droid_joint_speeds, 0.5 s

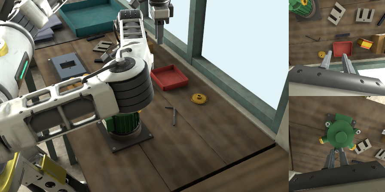R joints 99 -8 -92 81 -81 88 -139, 368 124 158, 0 0 -100, -73 69 0, 15. L joints 121 54 -116 89 108 -90 31, 474 321 216, 0 0 -100, 0 100 0, 34. Torso joints 373. Base. Camera 326 -605 679, 8 79 -60, 99 -12 -3

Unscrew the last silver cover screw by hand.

[0.11, -0.01, -0.12, 0.00, 0.13, -0.11, 2.20, 0.87, 0.00, 0.00, 0.00, 0.00, 0.00, 0.00, 0.00, 0.69, 0.000, 0.000, 0.000, 0.000]
